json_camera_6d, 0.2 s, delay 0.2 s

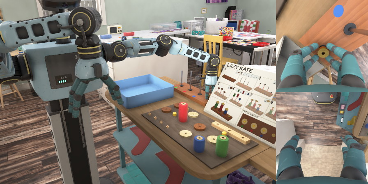R -116 33 613, 4 93 37, 85 -23 48, 112, tips 19 -66 131, 19 66 131, -19 66 131, -19 -66 131. L 435 24 1332, 5 93 37, 25 -37 89, 19, tips 19 19 131, 19 -17 131, -19 -17 131, -19 17 131. Base. Camera 1408, -5 -93 -37
{"right": {"position": [-0.116, 0.033, 0.613], "rotation": [-0.527, -0.296, 0.796, 0.848, -0.233, 0.475], "gripper": 0.112, "thumb": [0.019, -0.066, 0.131], "index": [0.019, 0.066, 0.131], "middle": [-0.019, 0.066, 0.131], "ring": [-0.019, -0.066, 0.131]}, "left": {"position": [0.435, 0.024, 1.332], "rotation": [-0.966, -0.054, 0.251, 0.253, -0.373, 0.893], "gripper": 0.019, "thumb": [0.019, 0.019, 0.131], "index": [0.019, -0.017, 0.131], "middle": [-0.019, -0.017, 0.131], "ring": [-0.019, 0.017, 0.131]}, "base": [0.000, 0.000, 0.000]}

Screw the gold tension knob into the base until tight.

{"right": {"position": [-0.116, 0.033, 0.613], "rotation": [-0.528, -0.295, 0.797, 0.848, -0.234, 0.475], "gripper": 0.112, "thumb": [0.019, -0.066, 0.131], "index": [0.019, 0.066, 0.131], "middle": [-0.019, 0.066, 0.131], "ring": [-0.019, -0.066, 0.131]}, "left": {"position": [0.436, 0.024, 1.333], "rotation": [-0.774, 0.272, -0.572, -0.631, -0.258, 0.731], "gripper": 0.015, "thumb": [0.019, 0.015, 0.131], "index": [0.019, -0.014, 0.131], "middle": [-0.019, -0.014, 0.131], "ring": [-0.019, 0.014, 0.131]}, "base": [0.000, 0.000, 0.000]}
